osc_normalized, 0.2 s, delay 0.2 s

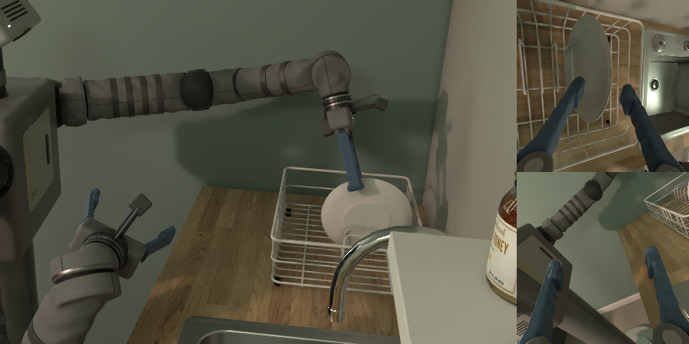R 316 -229 257, 8 99 -12, 90 -12 -41, 124. L 751 88 203, 25 -43 -87, -28 -89 36, 55. Camera 480 -1245 749, 4 93 -37, 100 -2 5

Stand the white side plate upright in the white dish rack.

[0.000, 0.000, 0.000, 0.000, 0.000, 0.000, -1.00, -0.120, 0.080, 0.152, 0.000, 0.000, 0.000, 0.11]
